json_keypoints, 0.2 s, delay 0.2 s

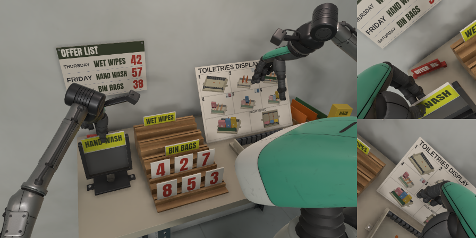R 478 -169 296, 0 0 -100, 100 0 0, 96, tips 15 -12 123, 21 106 124, 4 106 125, -13 107 122, -28 104 102. L 592 295 171, 9 -3 -100, -99 5 -9, 0, tips 14 -40 124, 24 -54 125, 6 -54 125, -10 -43 56, -22 -42 51. Base. Camera -26 321 598, 78 -33 -53, -38 -92 1
{"right": {"points": [477.8, -169.0, 416.0, 419.8, -169.0, 296.0, 535.8, -169.0, 296.0], "thumb": [15.0, -12.0, 123.1], "index": [21.1, 105.6, 124.2], "middle": [3.9, 106.3, 125.3], "ring": [-12.5, 106.7, 121.6], "little": [-28.1, 104.4, 102.2]}, "left": {"points": [581.0, 297.7, 290.9, 582.2, 295.0, 170.5, 602.1, 294.1, 172.4], "thumb": [14.4, -39.5, 124.2], "index": [23.7, -53.8, 125.4], "middle": [6.2, -54.2, 125.1], "ring": [-10.3, -43.1, 56.2], "little": [-21.9, -41.9, 50.6]}, "base": [0.0, 0.0, 0.000]}

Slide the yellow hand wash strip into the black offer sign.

{"right": {"points": [477.9, -169.2, 415.9, 419.9, -169.1, 295.9, 535.9, -169.1, 295.9]}, "left": {"points": [580.0, 295.9, 280.0, 581.0, 295.0, 159.6, 600.9, 294.0, 161.4], "thumb": [14.7, -51.5, 120.1], "index": [22.7, -47.2, 122.6], "middle": [5.3, -48.5, 122.9], "ring": [-10.6, -42.6, 55.8], "little": [-21.5, -41.8, 50.6]}}
